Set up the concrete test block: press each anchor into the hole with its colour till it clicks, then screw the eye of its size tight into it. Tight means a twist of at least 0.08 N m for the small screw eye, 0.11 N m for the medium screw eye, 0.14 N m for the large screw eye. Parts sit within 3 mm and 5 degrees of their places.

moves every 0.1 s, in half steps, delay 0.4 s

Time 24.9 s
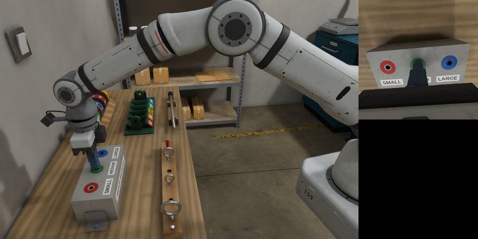C530 R436614386500600500493500600000e522521374

R501530499
R501536499
hold
hold
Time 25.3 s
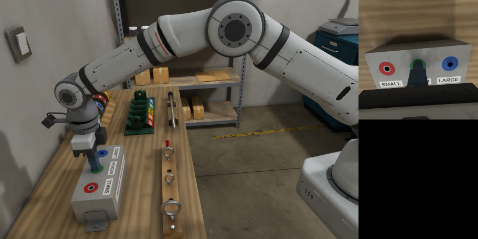C530 R436615386500600500493500600000e522522374

R501522499
R504504501
R514476511
R532450525500500500529
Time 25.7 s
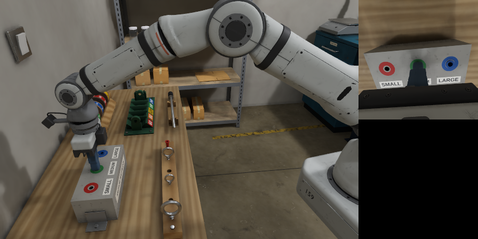C530 R436615386499600500493500600000e521522374

R555450544
R575478561
R584496569
R585498570
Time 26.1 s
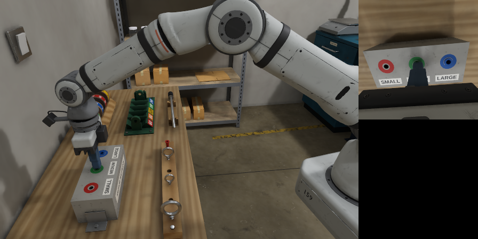C530 R437612387501600500493500600000e523521374

R586496569
R584498569
R584498569
R584500569
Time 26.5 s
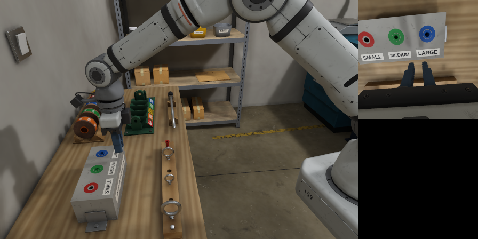C530 R451608398500600500493500600016e533508379

R579508565
R568516557
R543526536
R520530517
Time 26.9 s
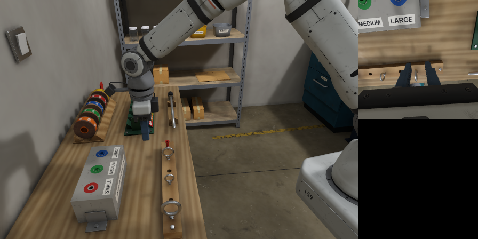C530 R471607414500600500493500600029e544499385

R506520506
R501508501
hold
hold
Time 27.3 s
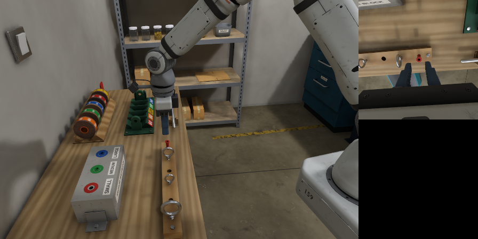C530 R483610423500600500493500600029e550496391

R500510500
R500522500
R500536500
R499540499
